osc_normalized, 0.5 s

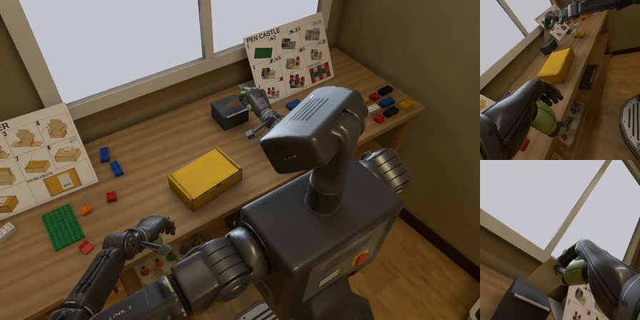R 693 -255 176, 86 -1 -50, 50 -1 86, 0, tips 16 46 122, 21 54 125, 5 54 125, -11 47 119, -27 52 109. L 338 236 106, -1 -20 -98, -69 71 -14, 46, tips 15 -16 124, 21 -77 125, 4 -77 125, -13 -78 122, -28 -80 109. Base. Camera -266 377 1082, 57 -37 -73, -55 -84 0

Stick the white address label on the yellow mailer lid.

[-0.283, 0.387, 0.032, -0.014, -0.048, 0.062, 1.00, -0.002, -0.006, 0.006, 0.000, 0.000, 0.000, 0.001, -0.007, -0.001, 0.000, 0.000, 0.000, 0.000, 0.000, 0.000, -0.001, 0.000, 0.000, 0.000, 0.000, 0.000, 0.04, 0.000, 0.000, 0.000, 0.000, 0.000, 0.000, 0.000, 0.000, 0.000, 0.000, 0.000, 0.000, 0.000, 0.000, 0.000, 0.000, 0.000, 0.000]
